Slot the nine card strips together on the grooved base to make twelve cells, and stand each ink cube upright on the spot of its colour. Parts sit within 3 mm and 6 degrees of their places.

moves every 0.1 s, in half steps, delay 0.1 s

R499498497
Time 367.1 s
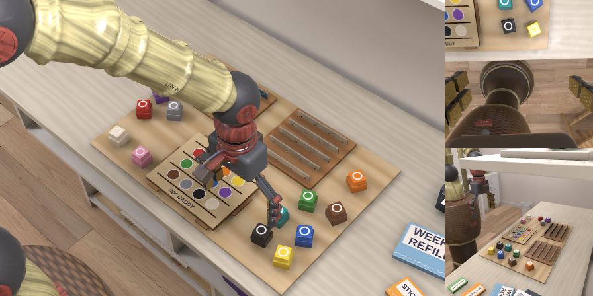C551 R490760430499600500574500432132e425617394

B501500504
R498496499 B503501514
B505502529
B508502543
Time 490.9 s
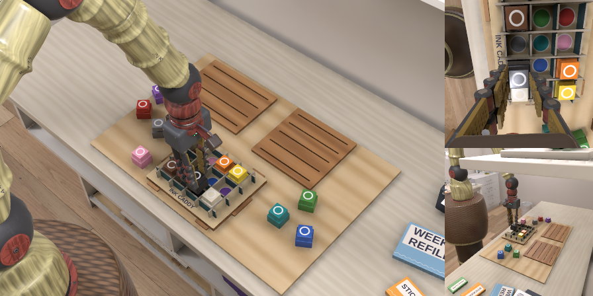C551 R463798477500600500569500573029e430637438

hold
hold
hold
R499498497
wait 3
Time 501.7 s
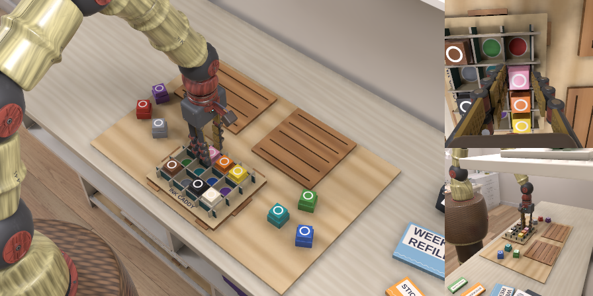C551 R470805500500600500569500572037e437648452

R496462500
R485444511500508500500
R468442522500520500505
R444464545500538500500
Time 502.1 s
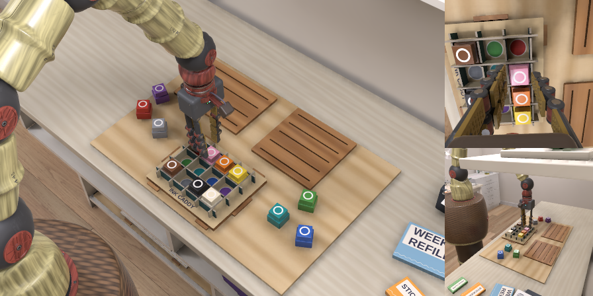C551 R469797501500600500572500569037e434644450

R421496562499552502500
R410514573499558502500
R412518574500558500500
R414518568500556500500
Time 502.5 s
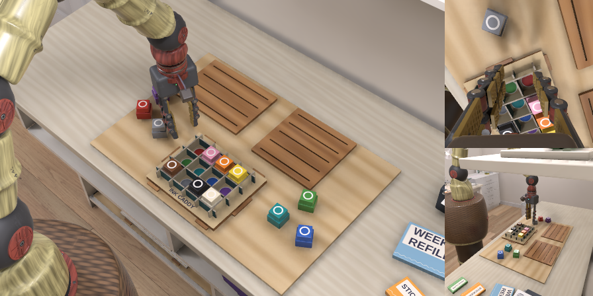C551 R453797515500600499592500538042e426644455

R422518560502552501500
R443518543501538503500
R470518523501520503500
R491510507502508501500
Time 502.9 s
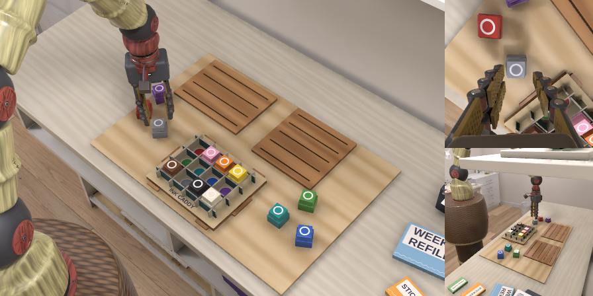C551 R439801526500600498600500507042e418649464

hold
R501496498
hold
hold
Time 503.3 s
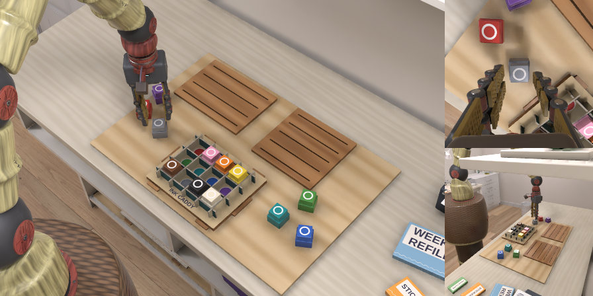C551 R438802527500600499600500505042e418650465

hold
R503498499
hold
R503496497
hold
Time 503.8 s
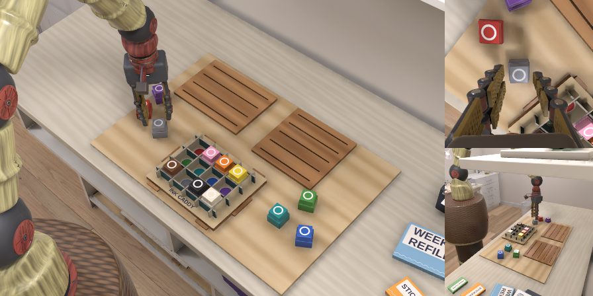C551 R438803527500600499600500505042e418650466

hold
hold
R499512497501502503500
R499524497501504503500
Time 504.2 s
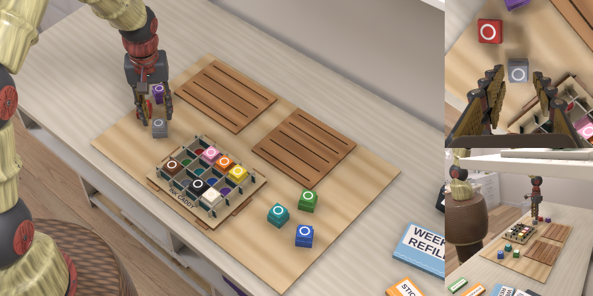C551 R438802527500600499600500505042e418650465

R499526497
R500516500500502500483
R500508496
hold
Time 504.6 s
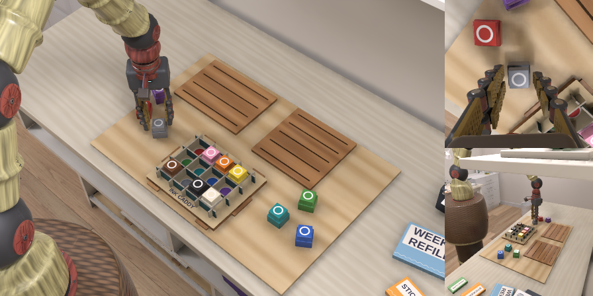C551 R438808527499600499600501502042e419653468

R501498498
R501498498
hold
hold
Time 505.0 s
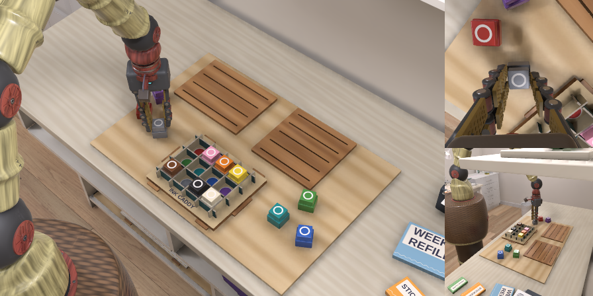C551 R438808527499600499600501502030e419654468

hold
R499496497500500500494
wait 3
R501484498
R502466494502498501500
R508442479503490499500
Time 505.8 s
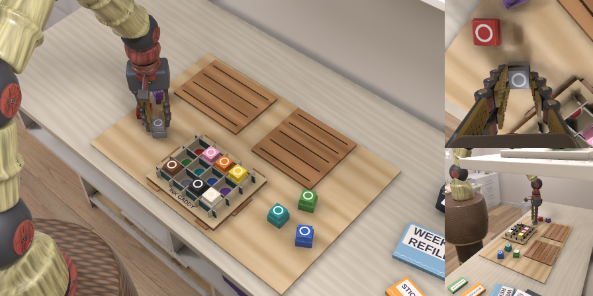C551 R438807527499600499600501502029e419653468

R516428459500480500500
R526434437498468499500
R536452417498458499500
R540474406498450499500
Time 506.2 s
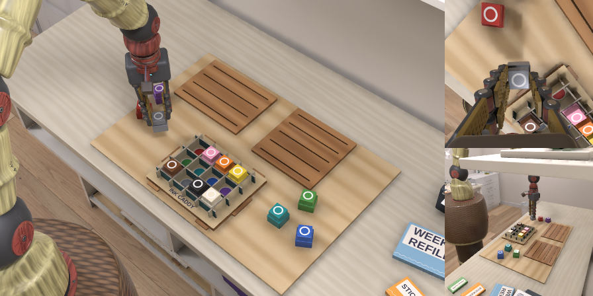C551 R441795519499600500599501516029e419643458

R543484403498448499500
R542492400499448497500
R541496402499448497500
R536508411498454499500
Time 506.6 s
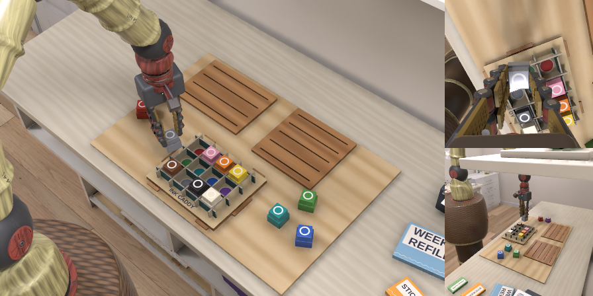C551 R450791499499600500586500551029e422636445

R530522426498462499500
R518528458499478497500
R506528485
R499518497498498499500
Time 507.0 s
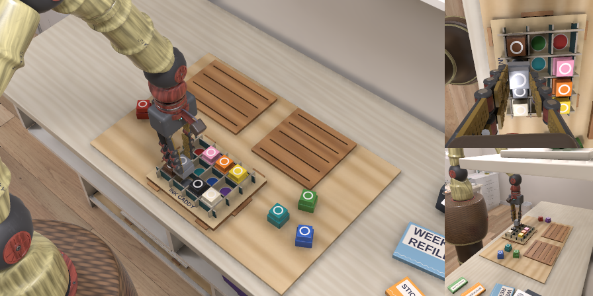C551 R456795485500600501570500572029e426636440

R498506499
hold
hold
hold
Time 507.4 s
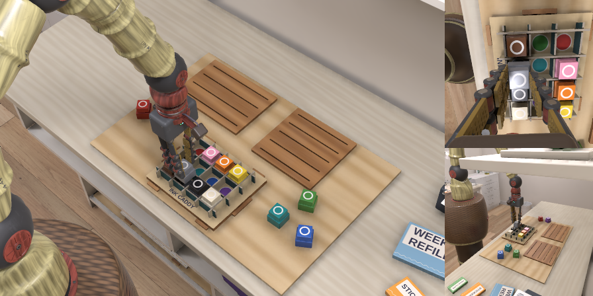C551 R456798485500600499569500572029e427637441

hold
R498498499
hold
hold
hold
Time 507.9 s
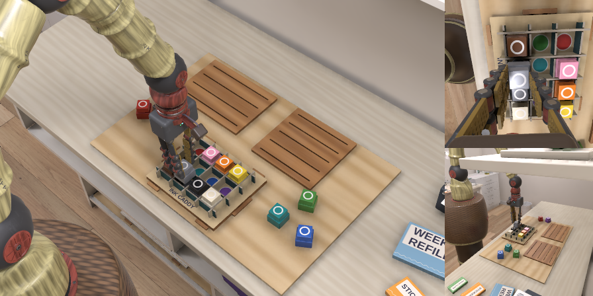C551 R456798485500600500569500572029e427637441

R498502499
R498510499
R499518497
R499522497
R499520497
